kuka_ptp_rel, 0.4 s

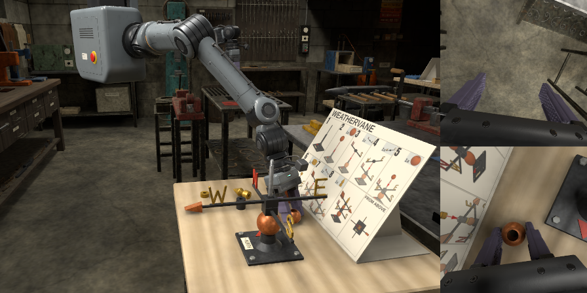R joints 59 104 -120 69 -23 3 -25, 78 -883 21, 2 -41 -91, -100 -6 0, 42. L joints 85 -19 11 14 -57 -101 -131, 662 -28 295, 3 -7 -100, -42 -91 5, 94. Torso joints 482. Base. Camera -629 -1384 480, 63 71 -30, 75 -66 1

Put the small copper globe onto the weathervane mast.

R: PTP_REL {A1 -0.15, A2 0.64, A3 1.19, A4 0.22, A5 -1.05, A6 -0.01, A7 -0.25}
R: GRIP(28.4)
